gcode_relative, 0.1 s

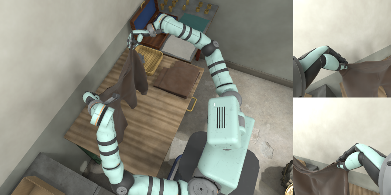R 592 -218 1387, 16 79 -59, 97 0 26, 0, tips 9 31 105, 18 39 104, 3 42 107. L 592 89 1386, 22 -50 -84, -97 0 -25, 0, tips 11 -34 105, 19 -41 105, 4 -43 106. Base. Camera 162 379 2148, 26 -43 -86, -89 -45 -5

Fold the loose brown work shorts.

G4 P0
